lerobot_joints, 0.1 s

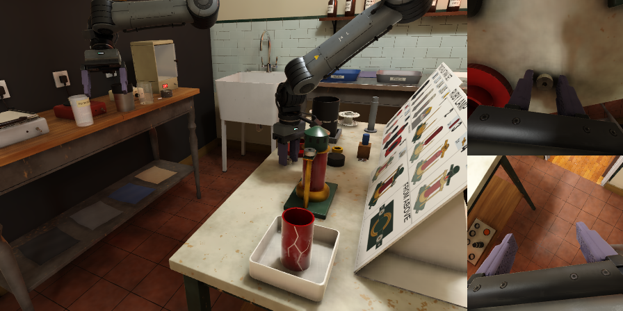R joints 29 -1 57 77 67 -101 22, 455 -474 251, 44 37 -82, 64 -77 0, 94. L joints 32 11 -102 68 -41 -43 17, 229 25 18, 0 0 -100, 90 -45 0, 38. Torso joints 771. Base. Camera 1062 279 415, -80 -44 -40, -46 89 -4
{"right_j1.pos": 29.0, "right_j2.pos": -1.4, "right_j3.pos": 56.5, "right_j4.pos": 77.1, "right_j5.pos": 66.6, "right_j6.pos": -101.1, "right_j7.pos": 21.5, "right_grip.pos": 100, "left_j1.pos": 31.9, "left_j2.pos": 10.5, "left_j3.pos": -101.7, "left_j4.pos": 67.6, "left_j5.pos": -41.1, "left_j6.pos": -42.6, "left_j7.pos": 17.1, "left_grip.pos": 41, "t1.pos": 770.9, "forward.pos": 0.0, "left.pos": 0.0, "turn_left.pos": 0.0}

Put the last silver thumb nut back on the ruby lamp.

{"right_j1.pos": 29.0, "right_j2.pos": -1.4, "right_j3.pos": 56.5, "right_j4.pos": 77.1, "right_j5.pos": 66.6, "right_j6.pos": -101.1, "right_j7.pos": 21.6, "right_grip.pos": 100, "left_j1.pos": 31.9, "left_j2.pos": 10.5, "left_j3.pos": -101.6, "left_j4.pos": 67.7, "left_j5.pos": -41.1, "left_j6.pos": -42.6, "left_j7.pos": 17.1, "left_grip.pos": 22, "t1.pos": 771.0, "forward.pos": 0.1, "left.pos": 0.1, "turn_left.pos": 0.0}
